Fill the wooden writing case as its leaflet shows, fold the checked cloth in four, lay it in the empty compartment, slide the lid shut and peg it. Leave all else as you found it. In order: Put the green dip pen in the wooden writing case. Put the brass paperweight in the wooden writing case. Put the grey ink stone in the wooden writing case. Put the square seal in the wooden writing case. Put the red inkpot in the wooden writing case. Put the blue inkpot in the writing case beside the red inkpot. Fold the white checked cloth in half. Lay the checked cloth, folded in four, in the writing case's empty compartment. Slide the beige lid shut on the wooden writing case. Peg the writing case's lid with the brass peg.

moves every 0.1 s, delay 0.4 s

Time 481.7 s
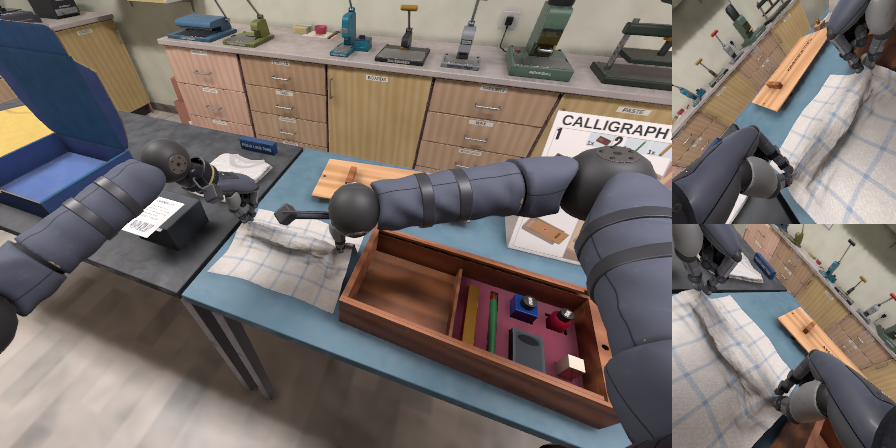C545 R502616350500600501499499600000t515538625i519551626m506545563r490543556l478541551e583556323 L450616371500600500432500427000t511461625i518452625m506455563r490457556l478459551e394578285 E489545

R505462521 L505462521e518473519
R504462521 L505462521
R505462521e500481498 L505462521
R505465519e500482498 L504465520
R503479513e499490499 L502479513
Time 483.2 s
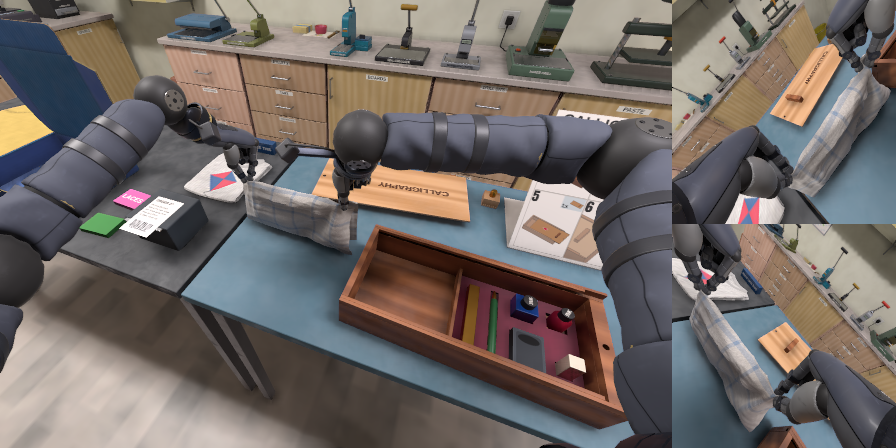C545 R503597361500600501499499600000t515538625i519551626m506545563r490543556l478541551e584546322 L450597382500600501431500427000t511461625i518452625m506455563r490457556l478459551e404565295 E489545

R491521477 L492521477
R492518479 L492518478
R493515480 L492515480
R493513480 L492513481
R492512480 L492512481
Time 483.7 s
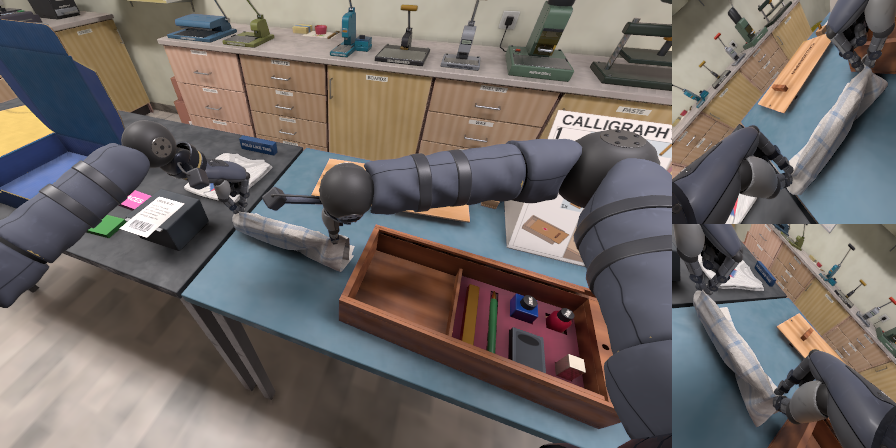C545 R499609349500600500498500600000t515538625i519551626m506545563r490543556l478541551e581551324 L446609369500600501432500427000t511461625i518452625m506455563r490457556l478459551e392573285 E489545

R492511480 L493511481
R493511481 L493511480
R493511481 L492511480499500500500
R493511480 L492511480
R492511480 L493511481
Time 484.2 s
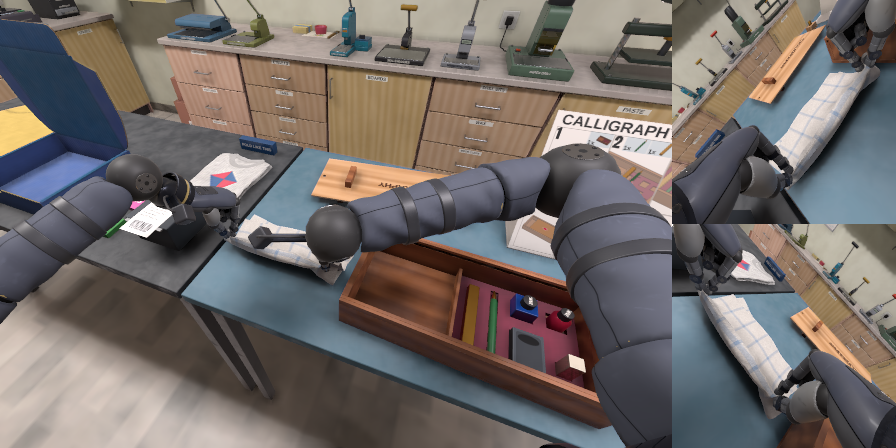C545 R494617337500600500498500600000t515538625i519551626m506545563r490543556l478541551e574557325 L441617357500600501432500427000t511461625i518452625m506455563r490457556l478459551e383579273 E489545

R492511481e484506502 L493511481
R493511482 L493510482
R494509484 L494508484
R497505490 L496505490
L499502497
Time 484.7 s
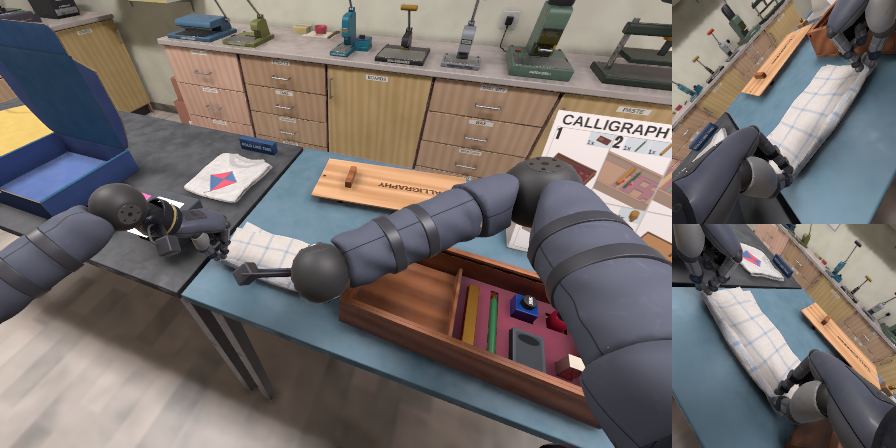C545 R490624326500600500498500600000t515538625i519551626m506545563r490543556l478541551e566562326 L437624347500600500432500427000t511461625i518452625m506455563r490457556l478459551e377581264 E489545

hold
hold
hold
Rt501511496i500489495m500500501r500500501l500500501 Lt505489496i500509496m500500502r500500501l500500501
Rt500501499i498501499m500499506r500497503 Lt504499499i498497500m500501505r500503503
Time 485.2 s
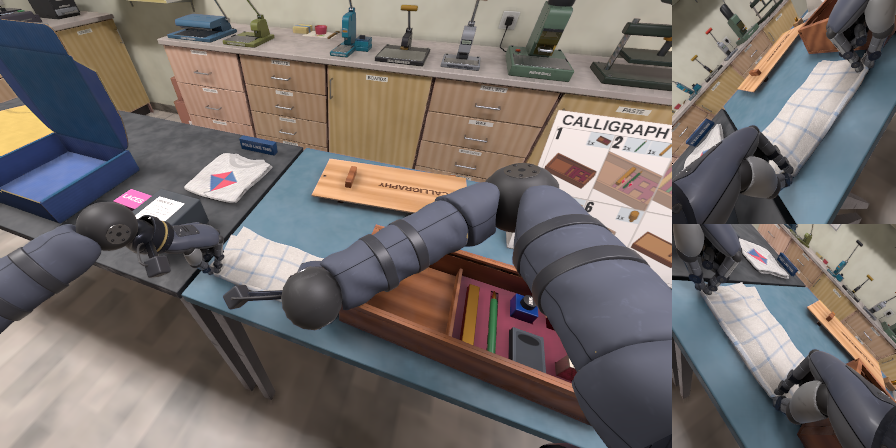C545 R488626322500600500498500600000t515538625i519551626m506545563r490543556l478541551e563564327 L435626342500600500432500427000t511461625i518452625m506455563r490457556l478459551e374581260 E489545

Rt500492500i497512500m500499509r500497506l500499505 Lt504508500i497486501m500502510r500503506l501502505
Rt500489500i497513499m500501507r500499505l501498507 Lt505511500i498483501m500501509r500501505l501502508
Ri497513500m500500506r500500504 Lt503511500i498484500m500500506r500500504
Ri498506500r500500502 Lt501506500i499493500r500500502
Rr500500502l500500502 Lt500501500i500498500m500500501r500500502
Rr500500502 Li500501500r500500502
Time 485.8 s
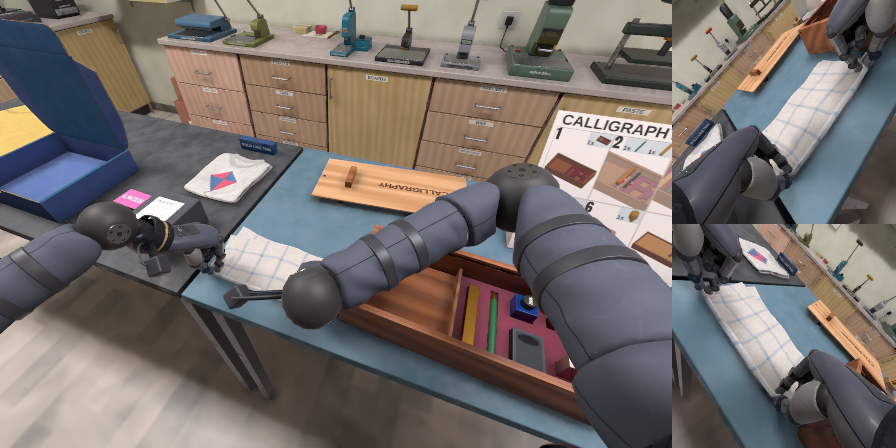C545 R488626322500600500498500600000t515537624i518554625m506544568r490540559l478541553e563564327 L435626342500600500432500427000t512463624i517448625m506456568r490460559l478459552e374581260 E489545

Rr500500502 Lr500500502
Rr500500502 Lr500500502
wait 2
R499487501t500494500i500506500 L500487500500501500500t500507500i500494500
R497473505500498500500t500492500i500509500 L502476499501503500500t500509500i500491500
R490469518500490500500 L511477497502513501500
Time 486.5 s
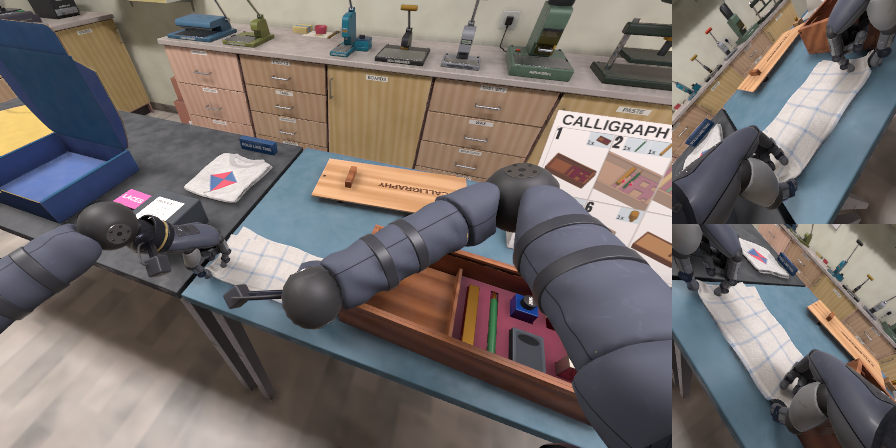C545 R488626322500600500498500600012t515528624i515566625m506544574r490540566l479539560e563564327 L435626342500600500432500427011t515472624i515434625m506456574r490460565l479461559e374581260 E489545

R482473531500481500500t500496500i500504500e511475500 L520486495502524502500
R477477540500476500500 L524494495503529502500
R475480543500475500500 L524498495503530501500
R476485542500472501500 L524500494503530501500e512501518
R478491538500469501500 L524499493504530501500
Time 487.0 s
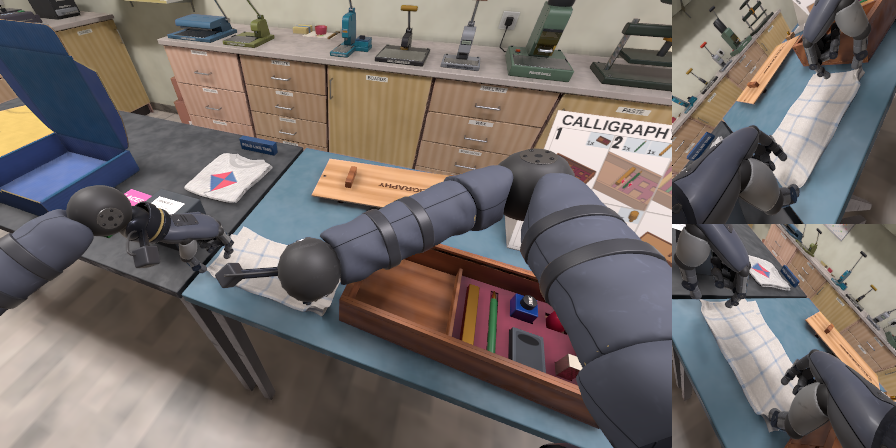C545 R485616327500600500488500599023t515520624i515574625m506544574r490540566l479539560e564559327 L438618342499600502422500437024t515480624i515426625m506456574r490460566l479461559e375579262 E489545

R484500530501468501500 L524499493504530501500
R490509521501468501500e507505499 L524500494504530500500
R495517514500468501500e506508499 L523500495504530500500
R498522509500470501500e504514499 L522500495504528500500
R499522505500477501500e503514499 L516503496502521500500
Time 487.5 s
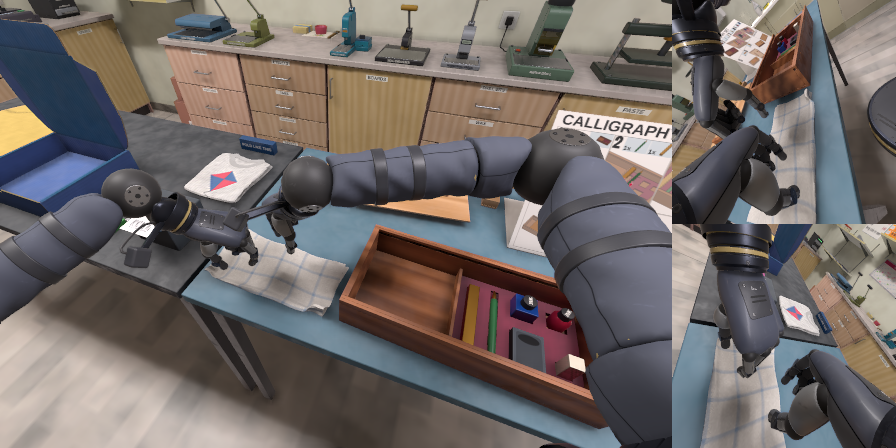C545 R473608348501600499440501580024t515520624i515574625m506544574r490540566l479539560e568552327 L452617338500600509401501489025t515480624i515425625m506456574r490460566l479461559e381579271 E489545

R499517502500486501500 L509506497501512500500
R499510500500493500500 L504505498501505499500
hold
L500500500500500500500
hold
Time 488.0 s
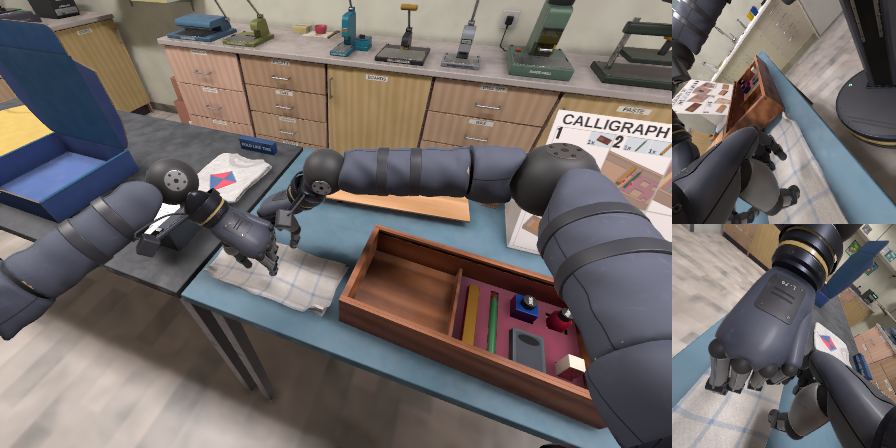C545 R470618354500600500408500539024t515520624i515574625m506544574r490540566l479539560e570558326 L463618336505599514407500536025t515480624i515425625m506456574r490460566l479461559e390581281 E489545

R501502500 L501502500
R501509500 L501509500
R501515500 L501515500
R501517500500501500500 L500516500499500501500
R501514500 L500514500
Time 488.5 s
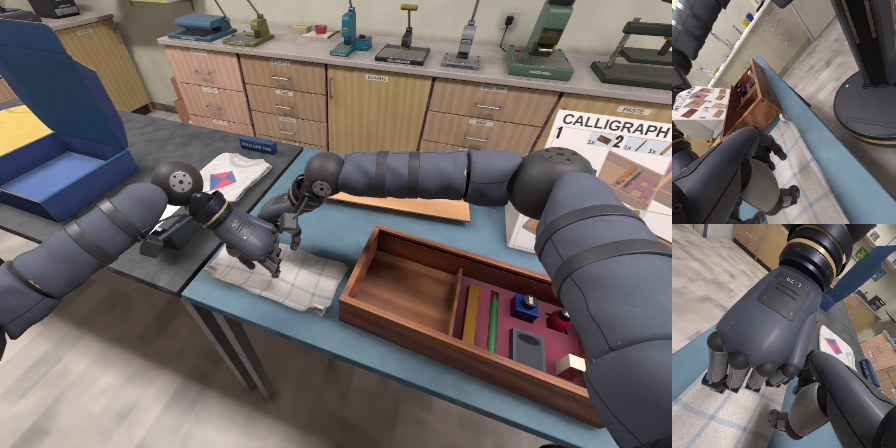C545 R470618354500600500407500537024t515520624i515574625m506544574r490540566l479539560e570558326 L463618336506599515407500538025t515480624i515425625m506456574r490460566l479461559e391581281 E489545

R501513499 L501513500500500500500
R500511500 L500511500
R500506500 L500506500
R501505500500500500500 L499505500
hold
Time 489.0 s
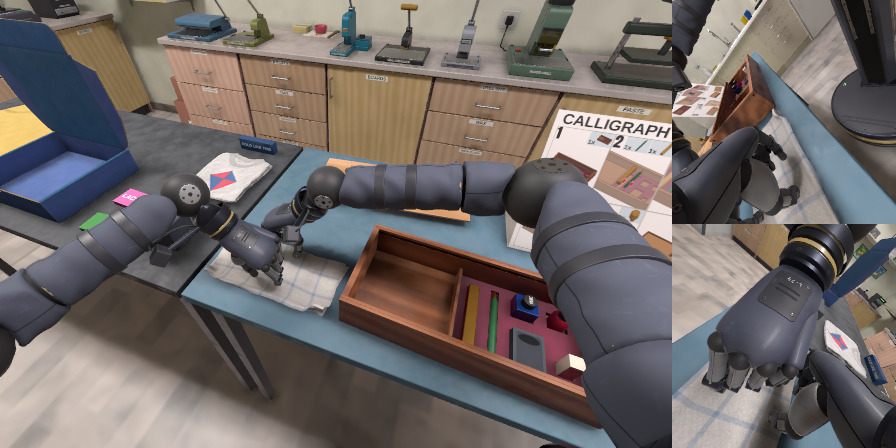C545 R471626354500600500408500538024t515520624i515574625m506544574r490540566l479539560e569563326 L463626336505599514407500538025t515480624i515425625m506456574r490460566l479461559e392585280 E489545

hold
Rt501505500i500496500 Lt501494500i500504500
hold
Ri500495500
Rt501504500i500495500 Lt500495500i500504500
Rt500504500i500495500 Lt500495500i500504500
Ri500495500
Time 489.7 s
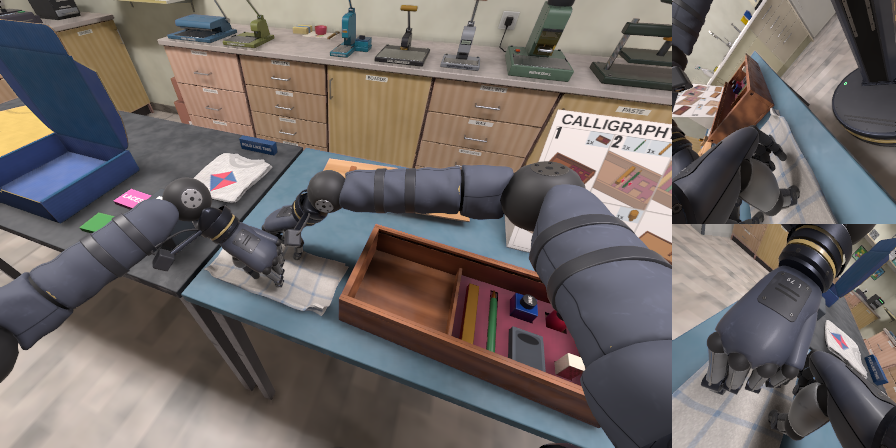C545 R471627355500600500408499538024t514519624i515574625m506544574r490540566l479539560e569563326 L464627336506599514407500538024t514480624i515426625m506456574r490460566l479461559e392586281 E489545

Rt500504500i500495500 Lt501495500i501505500
Rt500504500i500495500 Lt501494500
Rt500504500i500495500 Lt501494500i500505500
Rt500504500i500494500 Lt501494500i500505500
Rt501504500i501494500 Lt501493499i500505500
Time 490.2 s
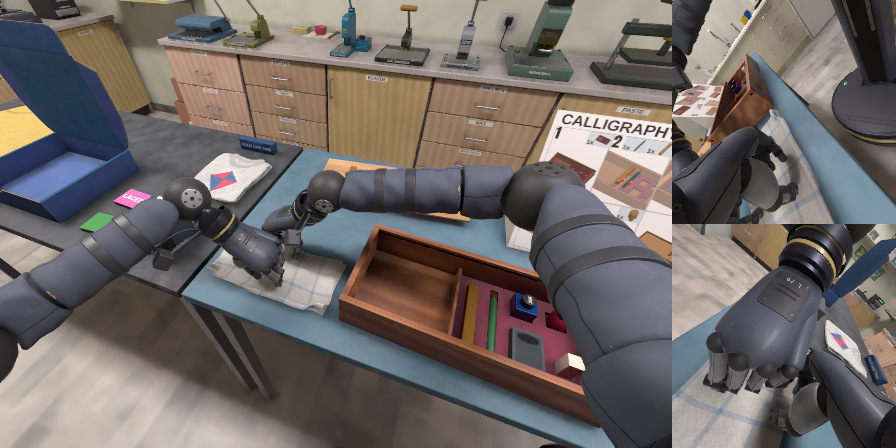C545 R471627355499600500408499538016t515524624i515567625m506544574r490540566l479539560e569563326 L464627336506599514407500538018t514476625i514429625m506456574r490460566l479461559e392585281 E489545

Rt501504500i501494500 Lt501493499i501506500
R501506500t500504500i501494500 Lt501493500i501507500
Rt500504500i501494500 Li501506500
Rt500504500i501493499 Lt500496500i501507500
Rt500504500i501493499 Lt500494499i501508499
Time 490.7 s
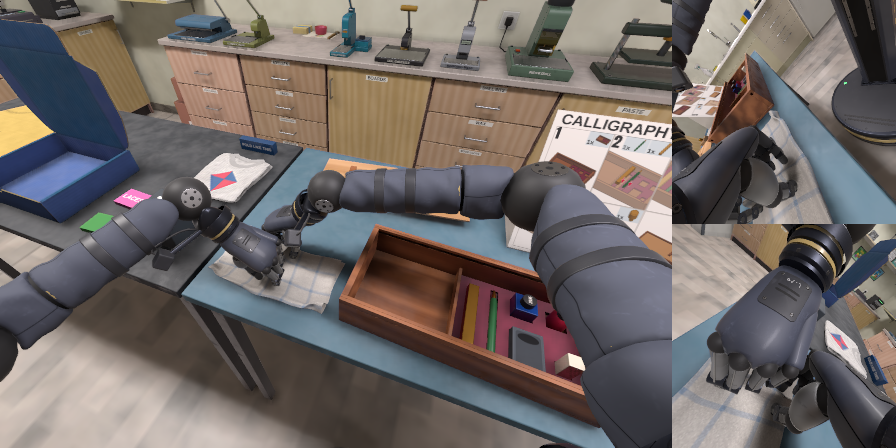C545 R471627355499600501408499538008t515529624i515561626m506544574r490540566l479539560e569563326 L464627337506599515407500538012t514471625i515432626m506456574r490460566l479461559e392585281 E489545

Rt500504500i501494499 Lt500494499i501509499
Rt500505500 Lt500495500i501509499
Rt500505500i500496499 Li501508499
Rt501506498i501495498 Lt500496500i501509499
Rt501511497i501490496m500500498r500500497l500500498 Lt500494500i501509499
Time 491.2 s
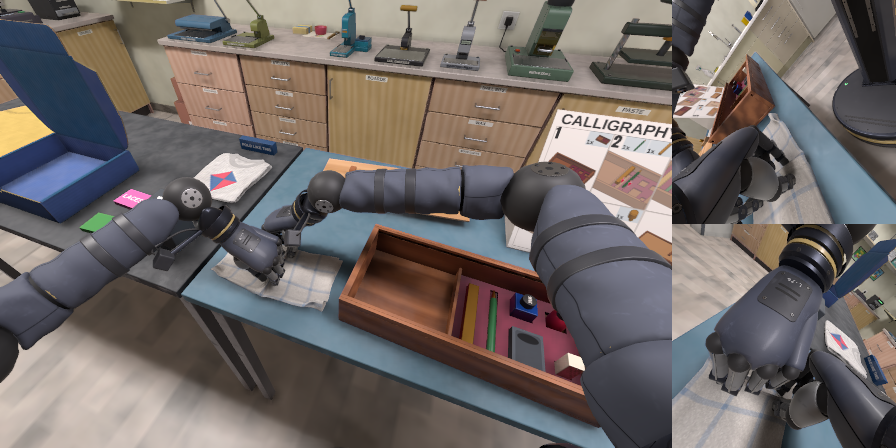C545 R471627355499600501408499538000t515534624i517551625m506544574r490540566l479539560e569563326 L464627336507599514407501538001t515463625i515437627m506456574r490460566l479461559e392586281 E489545

Rt502514495i503486494m500500497l501500497 Li501509498
Rm500500497r500500497 Lt500495499i501506498
Rm500500497r500500497l501501497 Lt501491497i502513496m500500499r500500499
Rm500500497r500500497 Lt502486495i503518494m500500497r500500497l500500497
Rm500500497r500500497l500500498 Lt502482494i503520493
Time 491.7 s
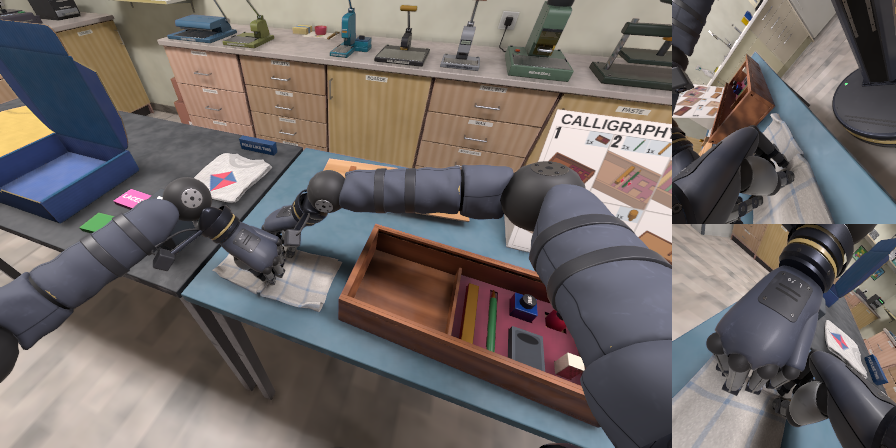C545 R471627355500600500408499538000t515536624i517551625m506544574r490540566l479539559e569563327 L464627336507599514407501538000t515459625i516443627m506456574r490460566l479461559e392586281 E489545

Rm500500497r500500497l500500498 Lm500500497r500500497l501500497
Rm500500497l500500498 Lm500500497r500500497l501499498
Ri496488495m500500497r500501497l500501498 Lm500500497l501499498
Rm500500497l500501498 Lm500500497r500500497l500500498
Lm500500497l500500498
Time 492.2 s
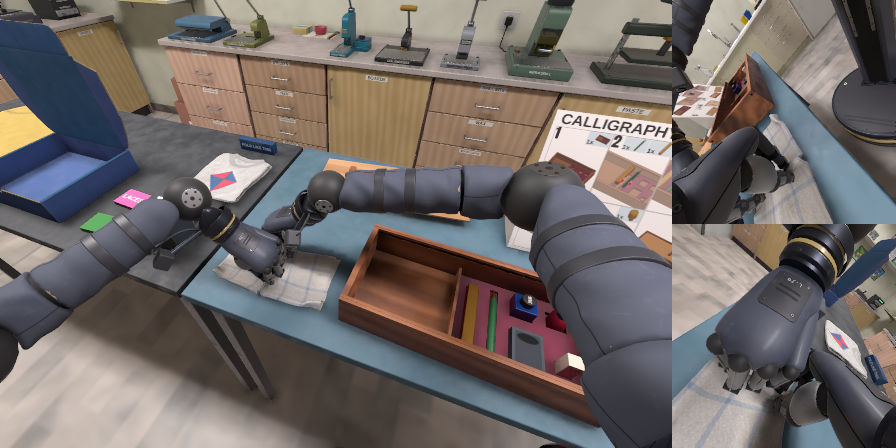C545 R471627355499600500408499538000t515537624i523549625m506544568r490540560l479540555e569563326 L464627336506599515407500538000t514460626i516445626m506456571r490460563l479461557e392585281 E489545

R501504502i502486494m500501498r499501499l500501498 L498505501m500500497r500499497l500500498
R501498502 L498499501m500500497l500499498
R501490501r500501499 L498491501m500500497r500499498l500499498
R500481500t503513496r500502499 L499482500m500499498
R500476499e502485501 L500476499t501486495i502515495m500499498r499499498l500499499e497486504
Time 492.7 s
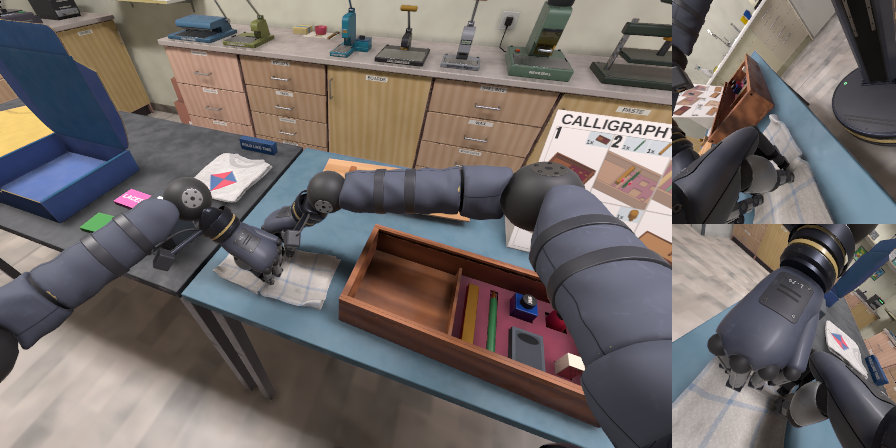C545 R470627355499600500408499538000t512537624i517550625m506544564r490541557l479541552e569563326 L464627337506599515407500538000t514459626i516445626m506456567r490460560l479460554e392585281 E489545

R500478499 L500478499t501489497i502512497m500499500r499499499
R500484500 L500483500m500500501r500499501l500500501
R500491501 L500492501m500500502r500500502
L500497501m500501502l501501502
hold
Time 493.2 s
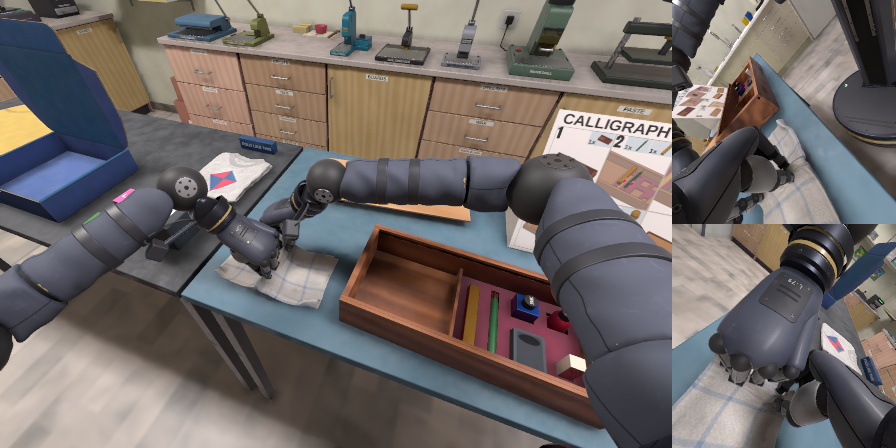C545 R471620354500600500408500538000t514537624i521550625m506545563r490543556l478542551e570559326 L464620336505599514407500538000t514460626i516445626m506455563r490458557l478459551e391582281 E489545

Lm500500501r500500501
R500499499 L500499500m500500501
R500489500 L500488500
R500475500 L500475500
R500463500 L501464499
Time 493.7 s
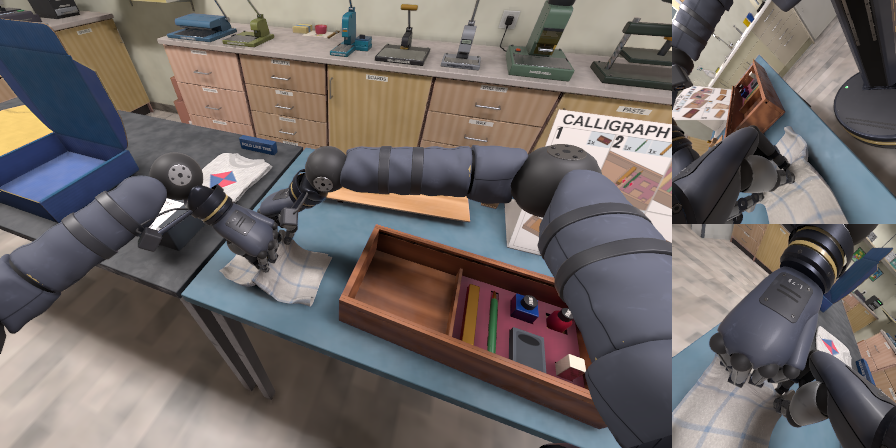C545 R471616354500600500408500538000t514537624i521550625m506545563r490543556l478542551e570557326 L463616336506599514407500538000t515461626i517446626m506456565r490458558l479459553e391580282 E489545

R501457499e502476499 L501457499
R501454500 L500454499
R502455500 L502455500
R513463498 L513463499
R528473497 L527473497500501500500e515483515
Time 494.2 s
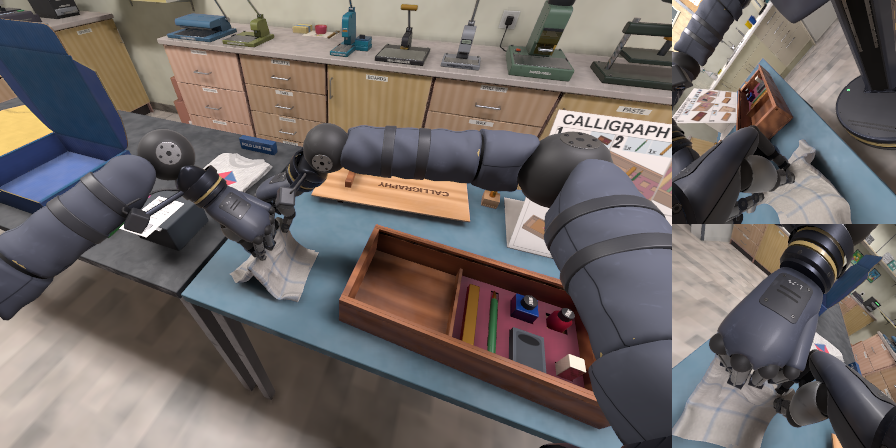C545 R471604354500600500408500538000t514537624i521550625m506545563r490543556l478542551e571553326 L464604336506599514407500538000t515461626i517446626m506456566r490458559l479459553e391576284 E489545

R539486496500501500500 L539487496
R545498496 L545498496500501501500
R546504495500501500500 L545504495500501500500
R545505495e539503481 L544505495500501500500
R542508494499501499500 L541508494t501487496
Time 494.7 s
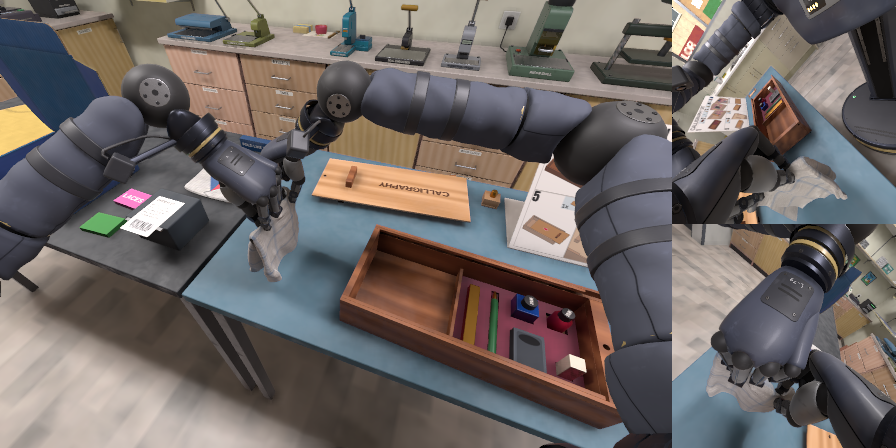C545 R479584353500600500408500539000t514537624i521550625m506545563r490543556l478542551e577543324 L472584335506599514408500539000t515461626i517446626m506456566r490458559l479459553e395566290 E489545

R538512492 L538511492500501499500
R533516491 L533516491t501486496i502513496r500500499e516505506
R528519490500500500500 L528520490t501488496i501511496e513507504
R526520489 L525520489t501487496i502513496
R526519488 L525519488t501489496i502512496
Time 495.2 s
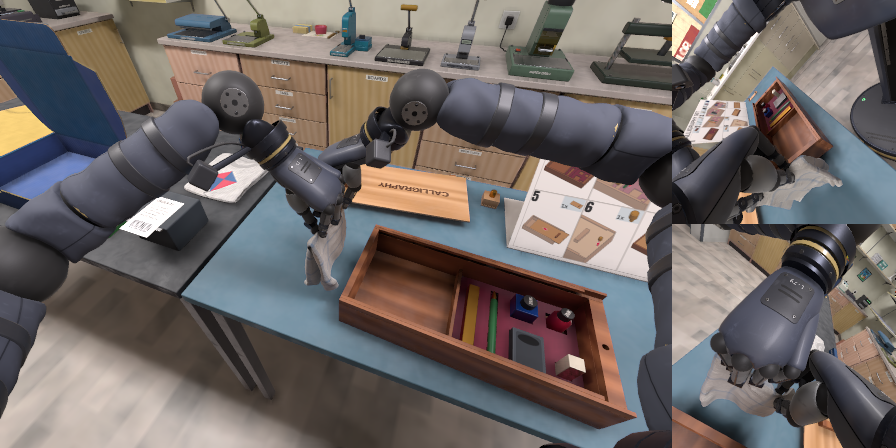C545 R503587350500600500409500541000t514537624i521550625m506545563r490543556l478542551e598545315 L495587333505599514408499540000t515460626i517446626m506456566r490458559l479459553e409566298 E489545

R526517488 L526517488t501489497i502512496
R527515488 L528514487r500500501
R528513488 L528513487
R528511487 L528511487
R528511487 L527511488
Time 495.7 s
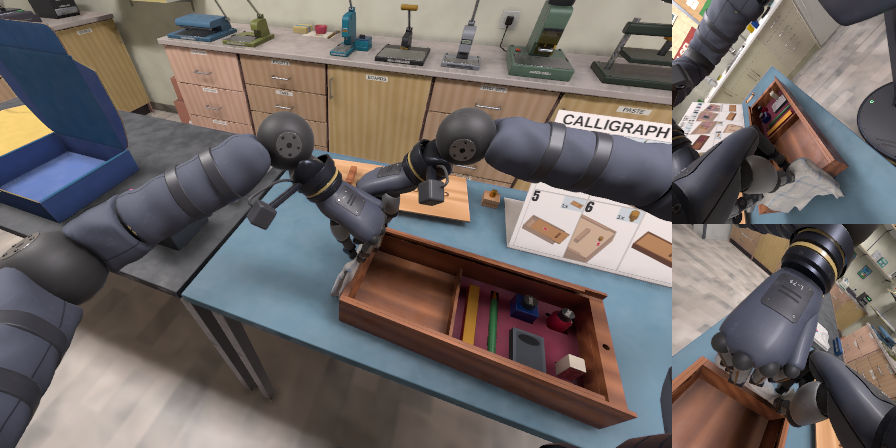C545 R518597344500600500409500541000t514537624i521550625m506545563r490543556l478542551e612550304 L510597327506599514409500541000t515460626i517445627m506456566r490458558l479459553e418570300 E489545

R527511488 L527511488
R526512489 L526512488
R524512489 L524512489
R522512490 L522512490e515495503
R520512491 L520513490e512489504
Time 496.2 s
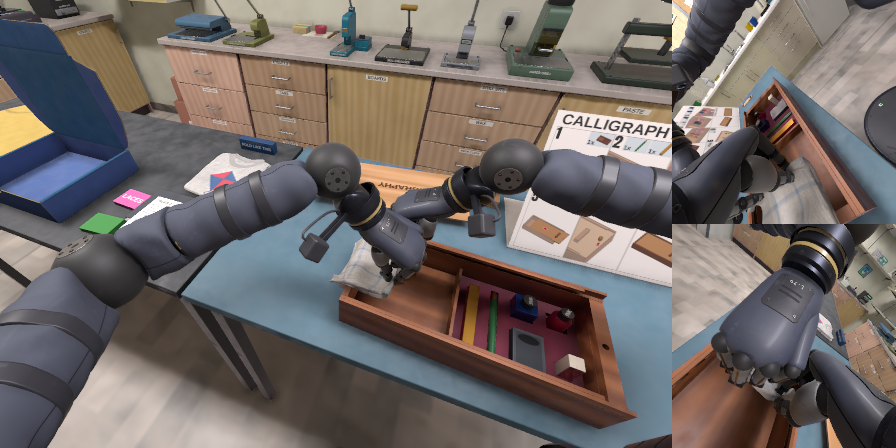C545 R535604337500600500409500541000t514537624i521550625m506545563r490543556l478542551e625554287 L527604319506599514409500541000t514459626i516445627m506456566r490458559l479459553e430574303 E489545

R517514492 L517514492t501489497i502513496e510490503
R513515494 L512515494e507493502
R506516498 L505515498e503498501
R499517501 L498516501i502512496
R495516502 L495516502500500500500
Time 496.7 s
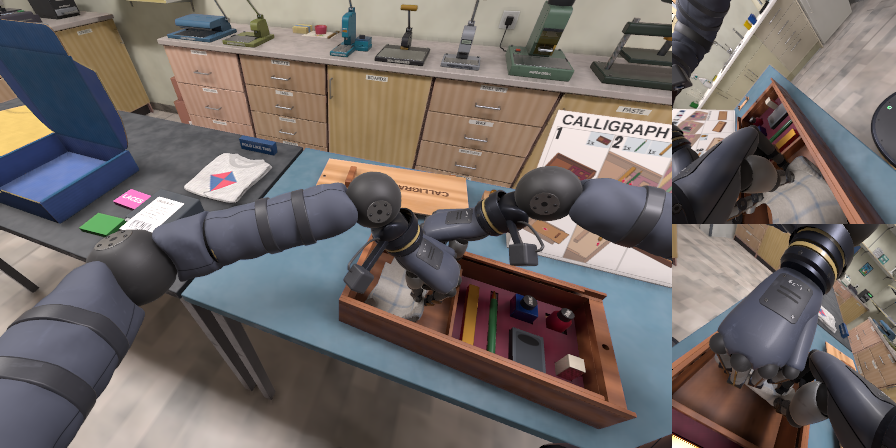C545 R547612332500600500409500541000t514537624i521550625m506545563r490543556l478542551e631555275 L539612314506599514409500541000t514459626i516445627m506456566r490458559l479459553e438572304 E489545

R495515502 L495515502
R498509501 L497510501
R499503500
hold
Rt502509497i498490496
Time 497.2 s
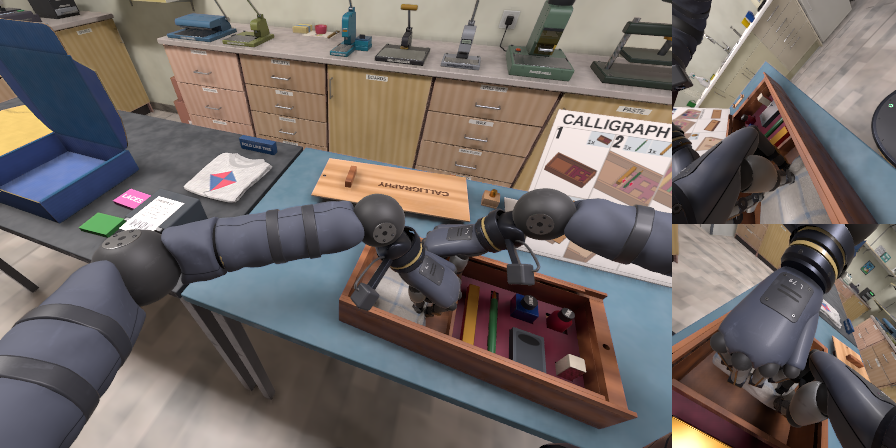C545 R547619332500600500409500541000t514537624i521550625m506545563r490543556l478542551e631556275 L539619314506599514409500541000t514461626i516446626m506456566r490458559l479459553e439573304 E489545

Rt502507498i498492497l500500501
Rt502506499i498493498m500500501r500499501 Lt501490497i501509497m500500501l500500501
Rt503501500i499501500m500499505r500500503 Lt501497498i500502499m500500504r500500502l501501502
Rt503497500i498511500m500499509r500498507l501497505 Lt501505498i499492500m500500506r499500504l501502503
Rt502495500i497516501m500501507r500498508l501497508 Lt500508498i498487501m500500506l500502503
Rt501495500i498513499m500500506 Lt500509498i499488498m500500505r500500502l500501503
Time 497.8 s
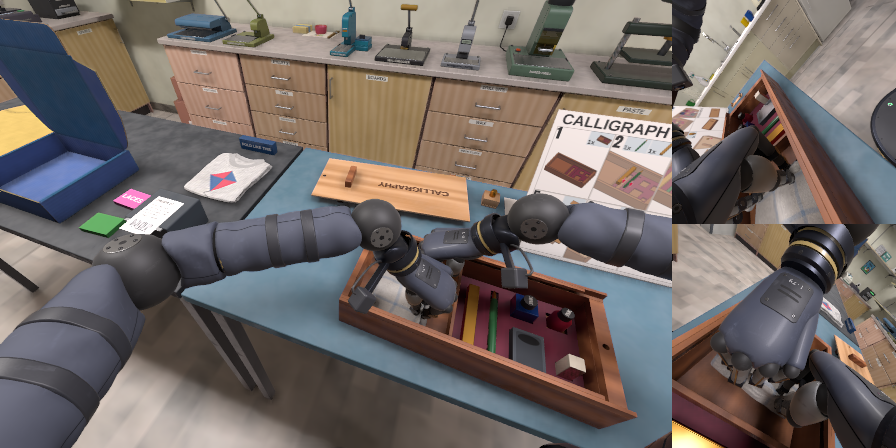C545 R547621332500600500409500541000t512536624i518550625m506545563r490543556l478542551e631556276 L539621314506599514409500541000t514461626i516446626m506456566r490458559l479459553e438575303 E489545

Ri499507500r500498503l500500504 Lt500506500i500494499m500500502r500500502
Ri500501500r500500502l500500503 Lt500502500i500499499l500500502
Rr500500501 Lr500500502
Rm500500501 Lr500501501
Li500501500r500501501
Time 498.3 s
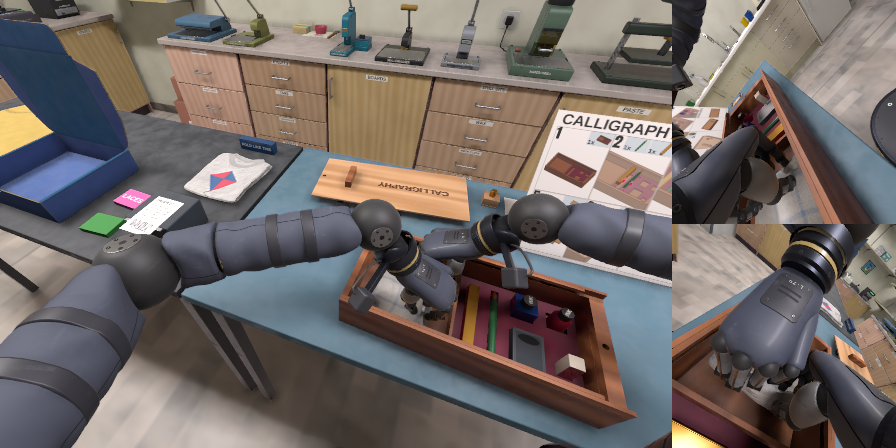C545 R547621332500600500409500541007t515531624i515562625m506545572r490541564l479539558e631556276 L539621314506599514409500541007t515468624i515437626m506456573r490458563l479461557e438575304 E489545

hold
hold
R500488500 L500486500
R500474502l500501499 L497472501500499500500e496481504
R497465510l500500499 L485465505500496500500e485473504
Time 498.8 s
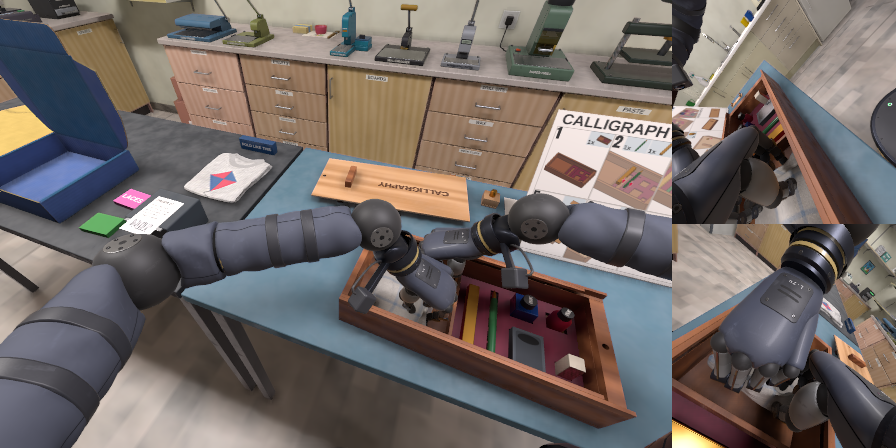C545 R547621332500600500409500541008t515530624i515563626m506544574r490540566l479539561e631556276 L539621314506599514409500541009t515470624i515436625m506456574r490459565l478461559e438575303 E489545

R495463521 L472466510499492500500e472475501
R491470533 L460474516498489500500
R489479543e484495534 L453484519498488500500
R489484547e480494536 L451489520498487500500
R491486545e479495533 L451490519498487501500e476497493
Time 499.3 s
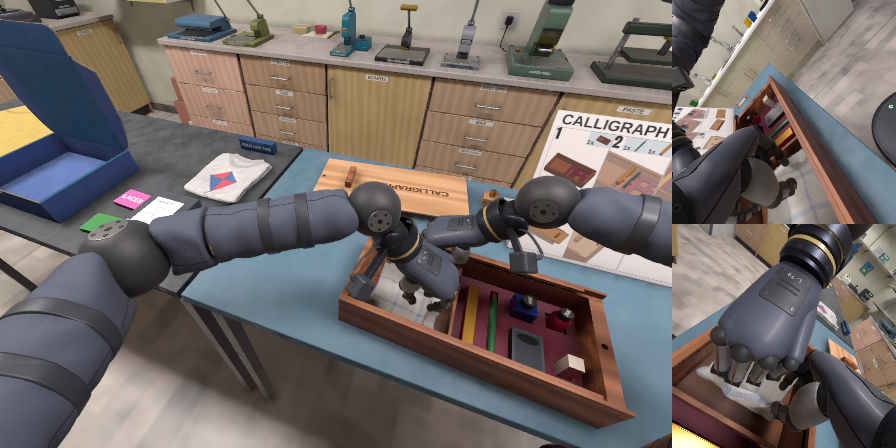C545 R546612334500600501409500541009t515530624i515563626m506544574r490540566l479539560e630555276 L536612315505599514408500538009t515470624i515437625m506456574r490459566l478461559e435568305 E489545

R493489535e482497525 L451490518497487501500e461495485
R495491524 L451490518498486500500
R497495512 L450489519498486500500
L451490518498487500500
L451490519498487500500
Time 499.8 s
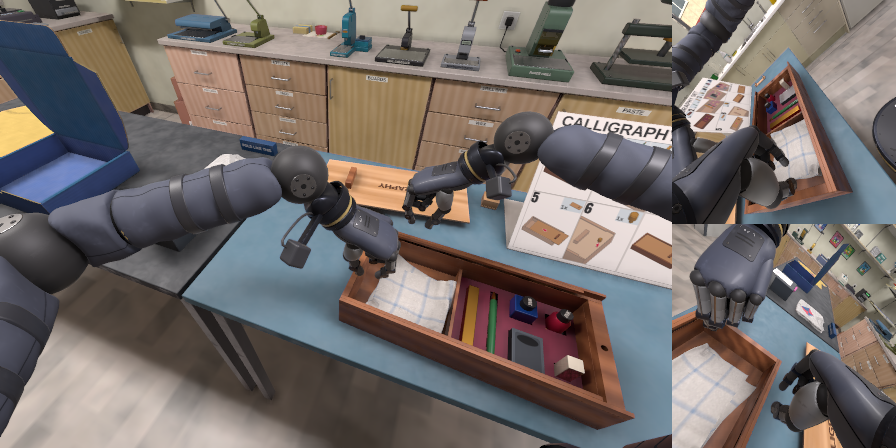C545 R542600356500600500409500541008t515530624i515563626m506544574r490540566l479539560e622553293 L512602325502599512401500517009t515470624i515437625m506456574r490459566l478461559e414563300 E489545

L451490519498487500500
L451490519498487500500e477492482
L451490519498487500500e479492482
L451489519498487500500e481494482
L451490519498486500500e483495483
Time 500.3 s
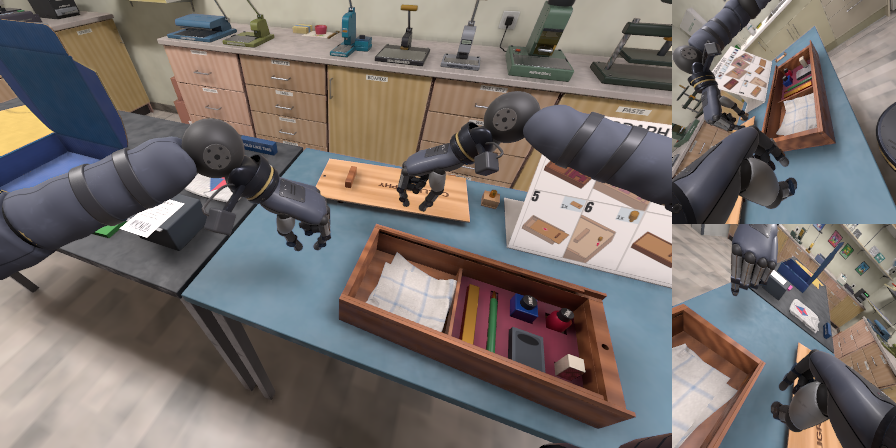C545 R540597362500600500409500541008t515530624i515563626m506544574r490540566l479539560e618552298 L485596335500600508400501491009t515470624i515437625m506456574r490459566l478461559e395560290 E489545

L451491519498486500500e485495484
L451490519498487500500e488493487
L451489519498487500500
L453490518499487500500
L463492515499490499500
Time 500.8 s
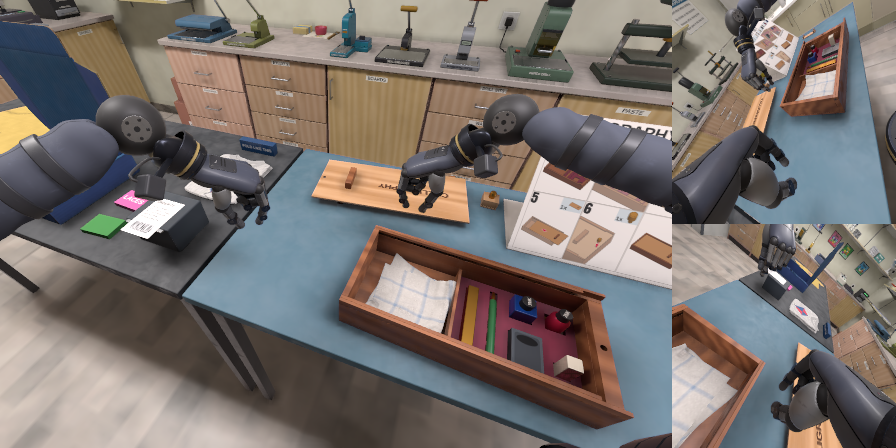C545 R540598362500600500409500541008t515530624i515563626m506544574r490540566l479539560e618552298 L458591345499600504406501466009t515470624i515437625m506456574r490459566l478461559e383558280 E489545

L474495510499493500500
L487497505
L496498502500499500500
hold
hold
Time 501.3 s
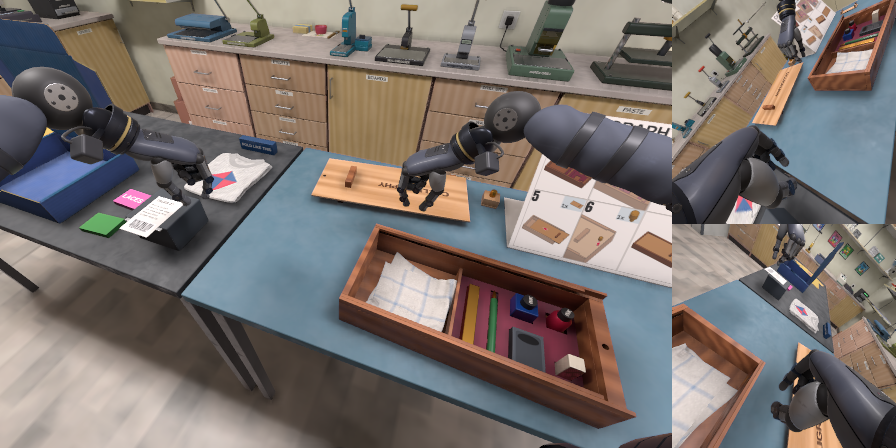C545 R540597362500600500409500541008t515530624i515563626m506544574r490540566l479539560e618552298 L432585355501600500417501444009t515470624i515437625m506456574r490459566l478461559e378554274 E489545

hold
Rt500496501i500506501m500500504r500499501
Rt499483502i499520502m499505522r500498512l501499504
Rt500469501i502532501m497528543r498508538l501500525
Rt500464498i504534498m497551545r495539553l497524546
Rt501473496i506523496m498551527r496565542l492558539
